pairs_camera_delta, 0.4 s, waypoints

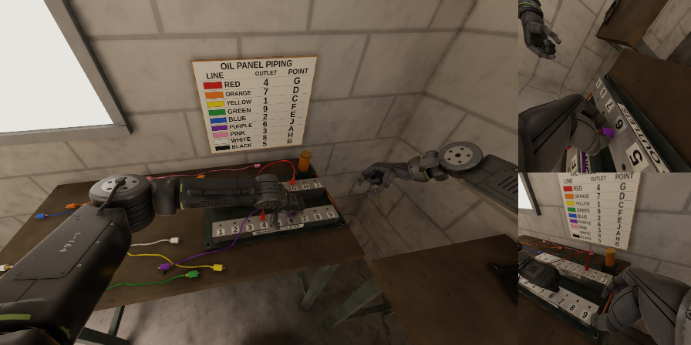R 307 45 541, -56 75 35, -28 -58 77, 17, tips 13 19 104, 13 60 105, 5 36 62, -8 34 56, -18 33 50. L 101 138 619, -8 53 84, -97 15 -18, 0, tips 5 -32 103, 14 -50 106, 6 -38 53, -8 -36 47, -18 -35 43. Base. Head 0 42. Camera 572, 0 -74 -67

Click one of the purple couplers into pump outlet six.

R: position x=+0 y=-1 z=+2 rotation rx=-0.1 ry=+0.0 rz=+0.0 grip=-1 thumb thumb_x=+0 thumb_y=+0 thumb_z=+0 index index_x=+0 index_y=-1 index_z=+0 middle middle_x=+0 middle_y=+0 middle_z=+0 ring ring_x=+0 ring_y=+0 ring_z=-1 little little_x=+0 little_y=+0 little_z=+0 | L: position x=-2 y=-3 z=-3 rotation rx=-0.3 ry=-0.5 rz=+0.3 thumb thumb_x=+12 thumb_y=-31 thumb_z=-17 index index_x=+6 index_y=+35 index_z=-21 middle middle_x=+0 middle_y=+0 middle_z=+0 ring ring_x=+0 ring_y=+0 ring_z=+1 little little_x=+1 little_y=+0 little_z=+1 | base forward=+0 left=+1 turn_left=+0.0
